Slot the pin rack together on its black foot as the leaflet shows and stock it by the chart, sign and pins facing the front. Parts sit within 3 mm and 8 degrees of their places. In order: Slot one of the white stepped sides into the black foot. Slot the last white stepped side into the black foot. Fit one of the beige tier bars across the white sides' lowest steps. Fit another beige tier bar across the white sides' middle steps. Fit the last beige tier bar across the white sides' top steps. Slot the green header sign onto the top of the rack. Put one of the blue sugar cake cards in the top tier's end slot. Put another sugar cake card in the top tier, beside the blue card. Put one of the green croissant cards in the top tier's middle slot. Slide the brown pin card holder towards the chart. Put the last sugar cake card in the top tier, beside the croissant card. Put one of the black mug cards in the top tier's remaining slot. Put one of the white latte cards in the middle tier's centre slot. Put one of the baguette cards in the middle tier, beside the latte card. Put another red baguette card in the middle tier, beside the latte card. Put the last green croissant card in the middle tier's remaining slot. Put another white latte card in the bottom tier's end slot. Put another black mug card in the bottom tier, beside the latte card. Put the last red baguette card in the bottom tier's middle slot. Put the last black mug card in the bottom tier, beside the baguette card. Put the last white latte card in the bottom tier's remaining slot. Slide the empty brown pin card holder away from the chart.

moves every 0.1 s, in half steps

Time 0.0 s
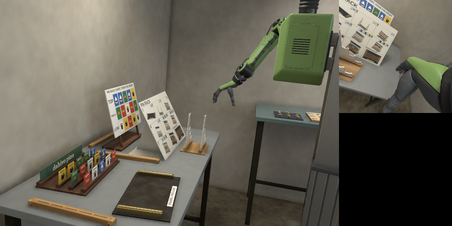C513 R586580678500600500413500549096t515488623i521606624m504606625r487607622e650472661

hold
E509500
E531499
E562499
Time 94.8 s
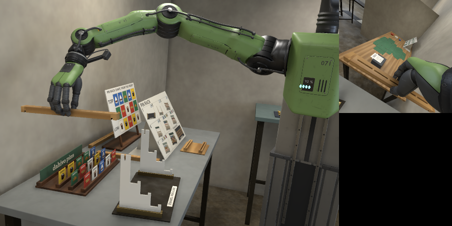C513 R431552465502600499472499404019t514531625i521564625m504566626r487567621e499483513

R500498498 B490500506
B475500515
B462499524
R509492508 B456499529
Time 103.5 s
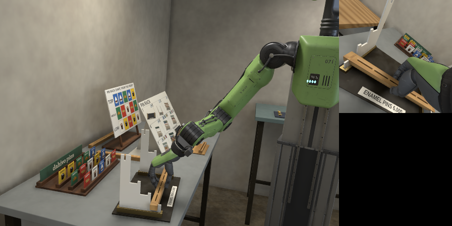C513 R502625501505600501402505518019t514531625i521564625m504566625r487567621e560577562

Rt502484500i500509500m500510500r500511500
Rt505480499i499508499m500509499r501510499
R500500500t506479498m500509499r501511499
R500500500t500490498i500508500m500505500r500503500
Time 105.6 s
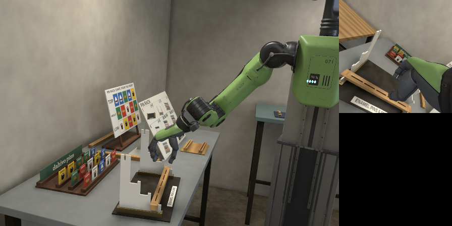C513 R502601501498600507402497519040t515520624i521575625m504575626r487576621e553572561

hold
hold
B496500497
B486500488
B472501475
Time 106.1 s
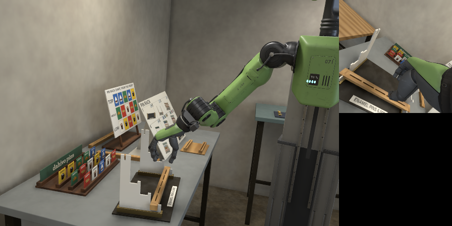C513 R502601504498600507402497521040t515520624i521575625m504575626r487576621e554572564

R504496509 B459501463
B448502455
B443503450
B442503449
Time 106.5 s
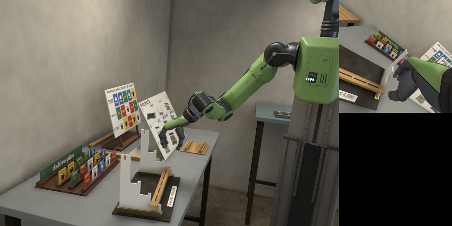C513 R511601541499600507406497533040t515520624i521575625m504575626r487576621e570572593

R500500498 B446502455
B454502462
B465501470
B479501483
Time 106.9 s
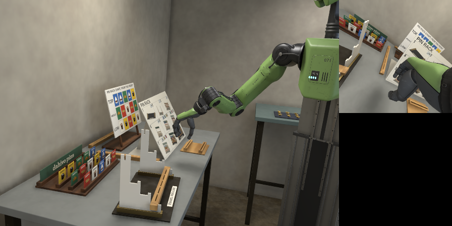C513 R525600575500600507410497544040t515520624i521575625m504575626r487576621e589572619

R496502494 B494500494
B508500497
B519500494
B529500489
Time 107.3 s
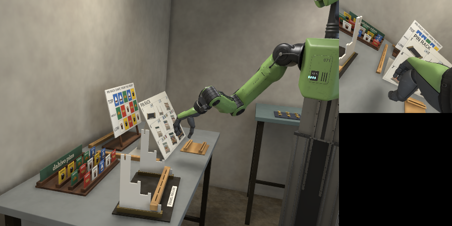C513 R523601576500600507411497546040t515520624i521575625m504575626r487576621e588572620

B538500484
B547500480
B554499476
B560499473
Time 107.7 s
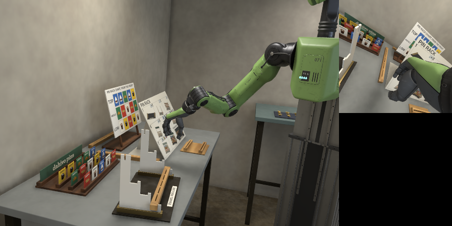C513 R509601572500600507414497551040t515520624i521575625m504575626r487576621e577572611

B564499472
B567499471
B568498469
R500500500 B566498470
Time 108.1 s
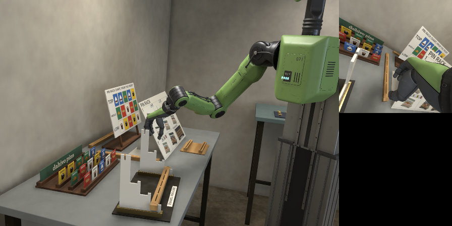C513 R488601567501600507419497558040t515520624i521575625m504575626r487576621e559572601

B563498473
B559499476
B554499478
B546499480
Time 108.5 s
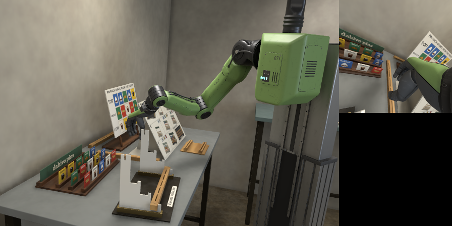C513 R469601564502600507423497564040t515520624i521575625m504575626r487576621e542572592

B537499483
B528500489
B518500494
hold
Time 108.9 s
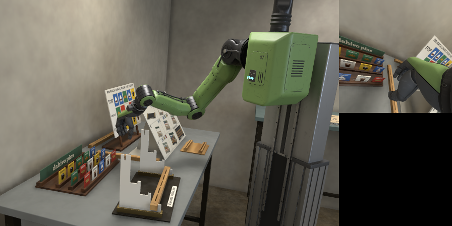C513 R459601563502600507426497567040t515520624i521575625m504575626r487576621e534572589

hold
hold
hold
hold
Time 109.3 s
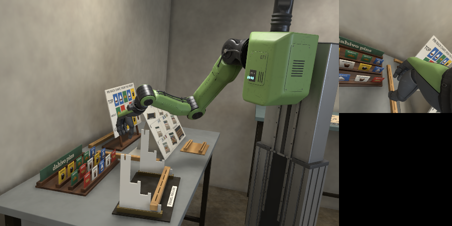C513 R460601564502600507426497567040t515520624i521575625m504575626r487576621e534572589

hold
hold
hold
R501508508498510501500
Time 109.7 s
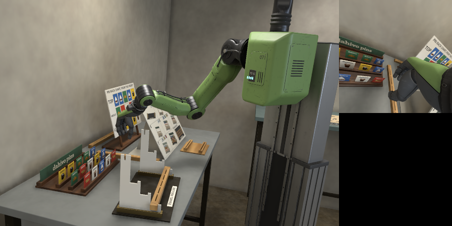C513 R459601563502600507426497567040t515520624i521575625m504575626r487576621e534572589

R497520516496522499500
R497526522495530498500
R498530524496534499500
R498530526496536499500
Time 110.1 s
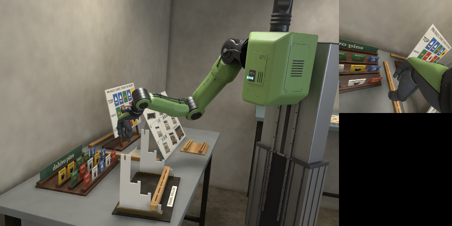C513 R459606567503600503442500581040t515520624i521575625m504575626r487576621e533572587

R499530528497536499500
R501530527498536501500
R500530525498536501500
R500530525498536501500
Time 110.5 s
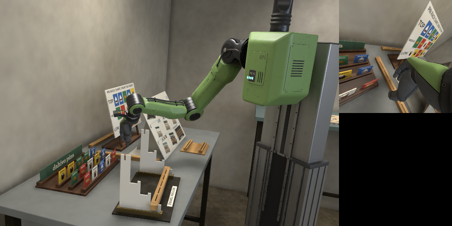C513 R459613573504600500466502594040t515520624i521575625m504575626r487576621e531573585

R501530527501538502500
R503530527501538502500
R505530526501536502500
R505530526503536503500
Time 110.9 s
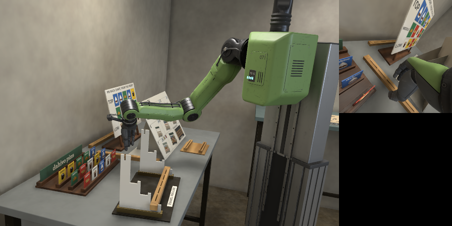C513 R459620578503600499493501600040t515520624i521575625m504575626r487576621e529573582

R505528526503536503500
R503524522503530503500
R503520516503524503500
R503512509503514501500
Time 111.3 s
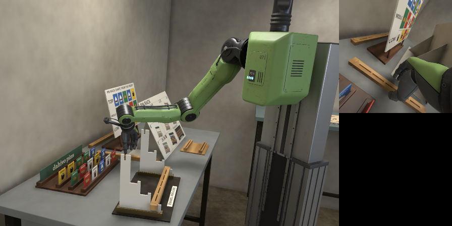C513 R460626583500600501517499599040t515520624i521575625m504575626r487576621e526573579

hold
hold
R501516502498500501500
R501534502
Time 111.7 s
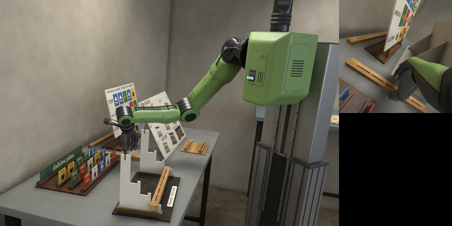C513 R460627584500600500519500598040t515520624i521575625m504575626r487576621e526573579

R503538501496500501500
R501530502498500501500
R501516502
hold
